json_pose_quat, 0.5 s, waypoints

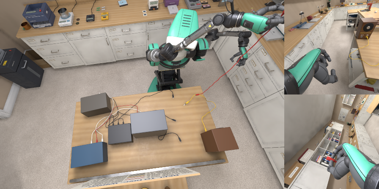R 429 233 792, 1 92 39, 100 -1 0, 0, tips 18 36 106, 18 57 108, 6 45 62, -10 43 56, -22 42 51. L 253 443 225, 23 -43 -87, -87 -49 1, 17, tips 17 -24 107, 17 -69 108, 6 -43 74, -10 -40 66, -22 -39 60. Base. Camera 858 -336 1110, -43 -1 -90, 10 99 -5
{"right": {"position": [0.429, 0.233, 0.792], "rotation": [0.586, -0.395, -0.389, -0.591], "gripper": 0.000, "thumb": [0.018, 0.036, 0.106], "index": [0.018, 0.057, 0.108], "middle": [0.006, 0.045, 0.062], "ring": [-0.010, 0.043, 0.056], "little": [-0.022, 0.042, 0.051]}, "left": {"position": [0.253, 0.443, 0.225], "rotation": [0.130, 0.836, -0.488, 0.216], "gripper": 0.017, "thumb": [0.017, -0.024, 0.107], "index": [0.017, -0.069, 0.108], "middle": [0.006, -0.043, 0.074], "ring": [-0.010, -0.040, 0.066], "little": [-0.022, -0.039, 0.060]}, "base": [0.000, 0.000, 0.000]}

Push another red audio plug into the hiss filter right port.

{"right": {"position": [0.427, 0.248, 0.783], "rotation": [0.591, -0.392, -0.399, -0.582], "thumb": [0.019, 0.047, 0.100], "index": [0.021, 0.045, 0.101], "ring": [-0.010, 0.044, 0.055], "little": [-0.022, 0.043, 0.050]}, "left": {"position": [0.251, 0.453, 0.225], "rotation": [0.115, 0.858, -0.452, 0.215], "index": [0.017, -0.069, 0.107], "ring": [-0.010, -0.040, 0.065]}}
